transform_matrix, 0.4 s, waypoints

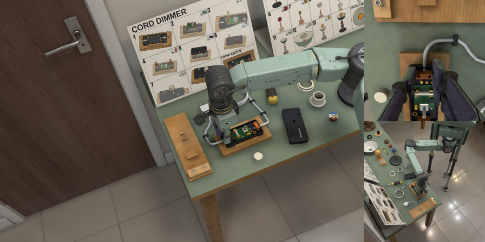R 677 -175 56, 0 0 -100, 69 -72 -1, 25. Base. Camera 437 365 966, 35 -48 -80, -91 -40 -15
matrix: 0.721 0.693 -0.005 0.677 0.693 -0.721 0.003 -0.175 -0.001 -0.005 -1.000 0.056; gripper: 0.025
base: 0.000 0.000 0.000

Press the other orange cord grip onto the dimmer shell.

gripper: 0.040
